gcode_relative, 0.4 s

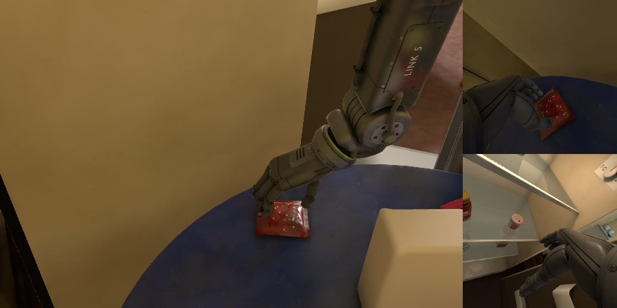R 409 45 1084, 0 0 -100, 100 0 0, 81, tips 13 -10 103, 18 89 104, 3 90 105, -11 90 102, -24 88 86. L 230 512 636, 1 1 -100, -96 -28 -1, 45, tips 13 -11 104, 18 -68 105, 3 -68 105, -10 -69 102, -23 -70 92. Camera 140 1031 1157, 25 -73 -64, -94 -33 1

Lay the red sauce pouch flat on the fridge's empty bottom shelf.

T2 G91 G1 X0.1 Y3.2 Z-10.0 A0.0 B0.0 C-0.2 S44.7
